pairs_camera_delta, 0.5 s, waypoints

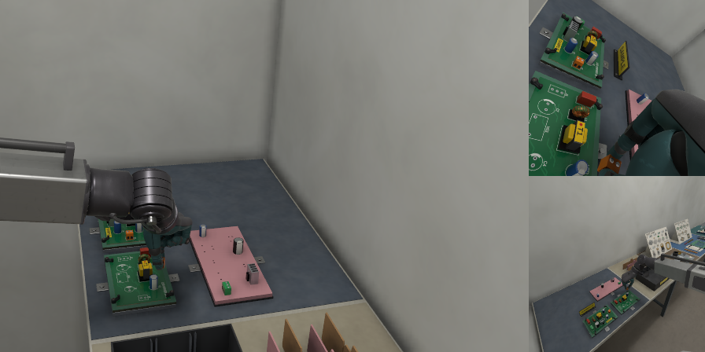R -196 158 1152, -6 89 45, 10 -45 89, 0, tips 15 36 121, 17 58 122, 7 32 70, -8 29 65, -17 31 57. Base. Camera 758, 8 -89 -45

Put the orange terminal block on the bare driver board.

position x=-30 y=+41 z=-15 rotation rx=+0.9 ry=-17.8 rz=-7.9 thumb thumb_x=+2 thumb_y=+14 thumb_z=-5 index index_x=+2 index_y=-12 index_z=-4 middle middle_x=+0 middle_y=+0 middle_z=+1 ring ring_x=+0 ring_y=+0 ring_z=-1 little little_x=+0 little_y=-1 little_z=+1 | base forward=+0 left=+0 turn_left=+0.0
